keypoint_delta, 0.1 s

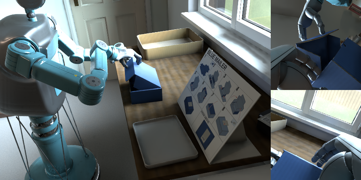R -74 550 1218, 20 87 44, 96 -28 10, 46, tips 15 16 125, 21 77 125, 4 78 125. L -61 639 1328, 44 68 -59, -22 72 66, 27, tips 15 -26 124, 21 -70 126, 4 -68 125. Base. Camera 1457, -5 50 86, 99 10 0

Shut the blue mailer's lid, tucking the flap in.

R497516500529497503516488498t499500500m500499500 L501504498499498499498505505t500499500i500503499m500501499 B500500500
